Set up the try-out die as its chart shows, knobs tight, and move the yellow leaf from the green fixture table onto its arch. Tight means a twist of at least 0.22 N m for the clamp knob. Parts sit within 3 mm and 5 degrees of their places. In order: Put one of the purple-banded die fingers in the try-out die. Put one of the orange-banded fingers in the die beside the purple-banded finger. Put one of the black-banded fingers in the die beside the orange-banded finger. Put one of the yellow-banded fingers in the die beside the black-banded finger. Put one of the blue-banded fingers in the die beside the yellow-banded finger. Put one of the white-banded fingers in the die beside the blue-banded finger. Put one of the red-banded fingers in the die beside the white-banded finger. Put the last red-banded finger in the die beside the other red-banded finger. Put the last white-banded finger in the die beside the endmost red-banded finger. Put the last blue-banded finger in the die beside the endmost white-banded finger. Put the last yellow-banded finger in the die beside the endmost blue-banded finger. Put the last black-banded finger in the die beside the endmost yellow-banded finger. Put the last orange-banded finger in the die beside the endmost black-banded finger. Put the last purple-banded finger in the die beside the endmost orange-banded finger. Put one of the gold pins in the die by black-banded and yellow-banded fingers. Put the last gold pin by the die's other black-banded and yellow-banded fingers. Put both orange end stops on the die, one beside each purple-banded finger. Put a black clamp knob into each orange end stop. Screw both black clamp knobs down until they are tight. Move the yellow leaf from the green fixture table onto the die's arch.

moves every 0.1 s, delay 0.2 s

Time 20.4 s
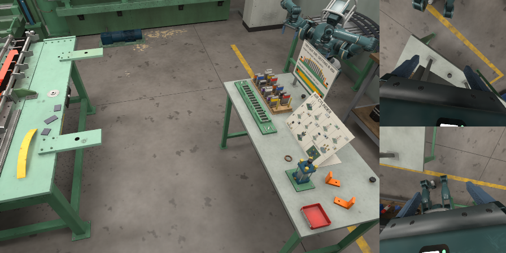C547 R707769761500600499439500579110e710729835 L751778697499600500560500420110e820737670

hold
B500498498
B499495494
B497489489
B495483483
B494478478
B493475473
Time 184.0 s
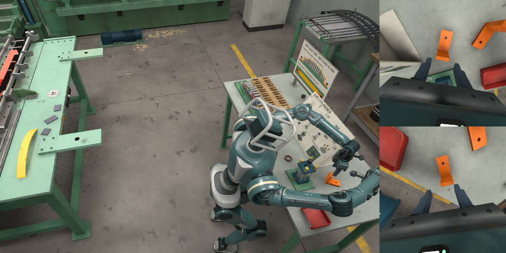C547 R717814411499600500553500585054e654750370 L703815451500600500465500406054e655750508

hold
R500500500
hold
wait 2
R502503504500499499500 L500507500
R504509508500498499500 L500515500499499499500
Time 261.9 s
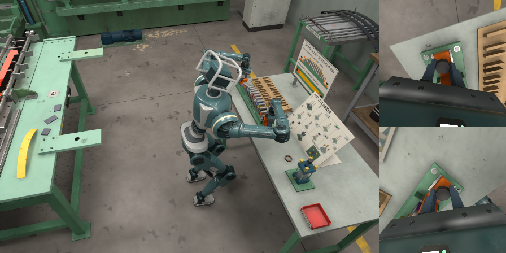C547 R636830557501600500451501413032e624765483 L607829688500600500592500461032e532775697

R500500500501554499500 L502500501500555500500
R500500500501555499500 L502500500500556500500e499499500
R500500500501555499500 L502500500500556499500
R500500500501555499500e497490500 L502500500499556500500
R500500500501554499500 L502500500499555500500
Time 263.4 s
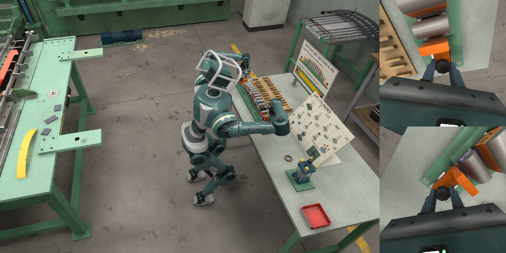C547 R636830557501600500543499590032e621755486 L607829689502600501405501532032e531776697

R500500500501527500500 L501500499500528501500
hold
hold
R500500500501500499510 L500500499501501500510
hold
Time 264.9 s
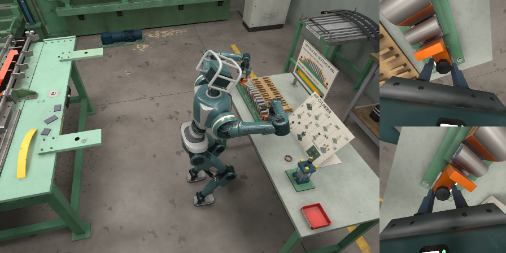C547 R636830557501600501541499591042e621755485 L607829688501600500405501530042e532776697

R500500500500446500500 L500501500501446500500e499498500
R500500500500445500500 L500500500501446500500
R500500500499445500500 L500499500500445500500
R500500500499446500500 L500500501500446500500
R500500500500446500500e500504498 L500500500500445500500e500497500
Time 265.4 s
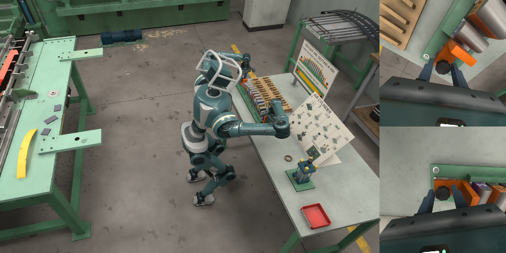C547 R636830557501600501443500582042e623759484 L607829688500600501425501434042e532775697

R500501500500445500500 L500500500501445499500
R500500500500445500500 L500500500501445499500
R500500500499445500500 L500501500500445500500
R500500500499445500500 L500500500500445500500
R500500500500446500500e500503500 L500500500500446500500e501497500
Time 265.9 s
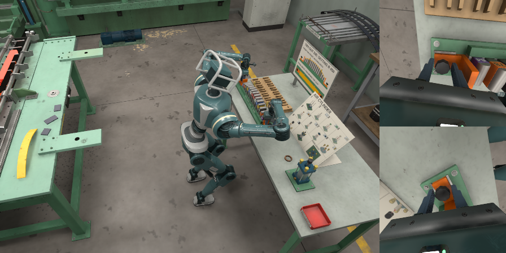C547 R636830557501600501400501494042e623763483 L607829688501600501517501401042e532775697

R500500500500446500500 L500500500500446500500
R500500500499445500500 L500499500501446500500
R500500500499446500500 L500500500501446500500
R500500500499446500500e501504500 L500500500500445500500
R500500500499446500500 L500500500500446500500
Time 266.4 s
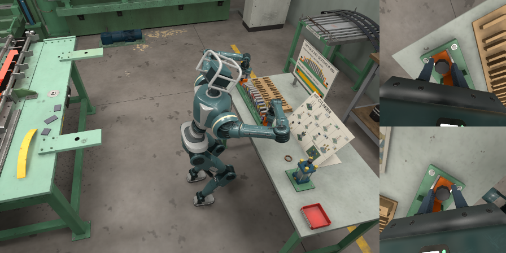C547 R636830557501600501454502411042e624766483 L607829688500600500593500463042e532774697

R500500500500462500500 L500500500500462500500
R500500500500484500500 L500500500500484500500
hold
R500500501500500500460 L500500500500500500460
R500500500500500500460 L500501500500500500460
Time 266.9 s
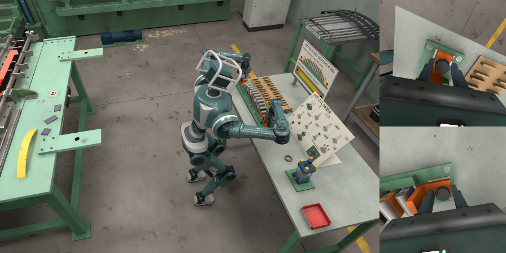C547 R636830557501600501526501404042e624768482 L607829688500600500593500537042e532775697

R500500500500500500460 L500500500500500500460
L501500500500500500466
R500500500500501501500 L501500501500501500500
R500500500500516501500 L501500500500517500500e499497500
R500500500500538500500 L501500501500538500500
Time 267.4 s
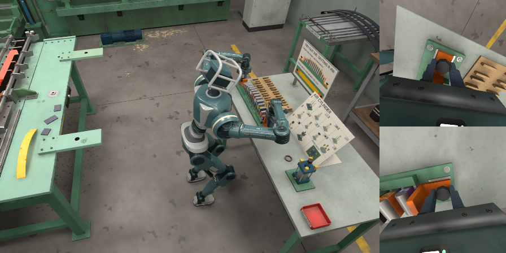C547 R636830557502600501527500404032e624768482 L607829688500600500593500538032e532775697

R500500500501551500500e498493500 L501500501500551500500
R500500500501555500500 L501500501500555500500e499500500
R500500500501555500500 L501500501499555500500
R500500500501554499500 L501500501499555500500
R500500500501554499500 L502500501500555500500
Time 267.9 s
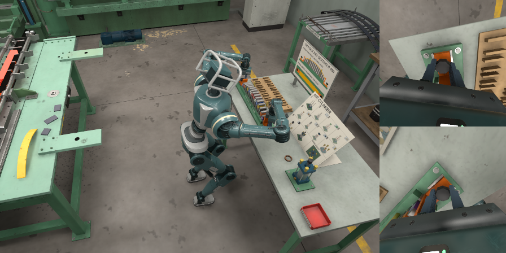C547 R636830557501600500460501408032e624765483 L607829688500600500596500471032e532775697

R500500500501555499500 L502500501500555500500
R500500500501554499500e498493500 L502500500500555499500e500498499
R500500500501554499500 L502500500500555499500
R500500500501555499500 L502500500499556499500
R500500500501555499500e498493501 L502500500499555500500
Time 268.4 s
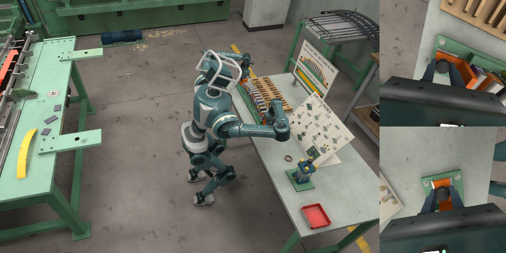C547 R636830557500600500401500486032e624763483 L607830688500600501525501403032e532775697

R500500500500555499500 L502500500499555500500
R500500500500554499500 L502500499499555500500
R500500500500555499500e498491503 L502500499499556500500e500498500
R500500500500555499500 L502500499498556500500
R500500500500555500500 L502500499498556501500
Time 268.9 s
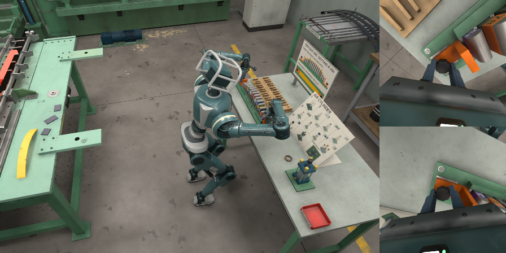C547 R636830557501600501437500578032e623760484 L607830689500600502431501428032e532776697

R500500500500554500500 L501500499499555501500
R500500500500555500500e497490504 L501500499499555501500
R500500500501555500500 L501500499499555501500e503497499
R500500500501555500500 L501500499500555501500
R500500500501553500500 L501500499500555501500
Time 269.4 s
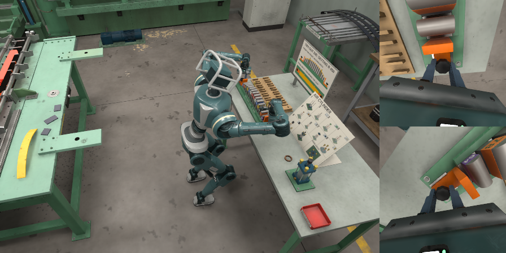C547 R636830557501600500534499594032e622755485 L607830689501600500403501522032e531776697

R500500500501538500500e498491502 L501500499500539501500
R500500500501517499500 L501500499500517501500
hold
L501500499501502500500
hold
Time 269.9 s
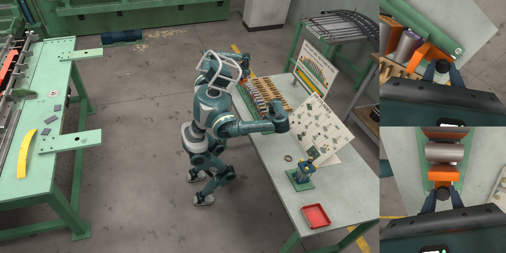C547 R636830557501600500589499546032e620751487 L607830689501600499443501582032e532775697

L500500500500500500500
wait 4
R500500500500501500512 L500500500500500500512
hold
hold
hold
R500496500 L500498500
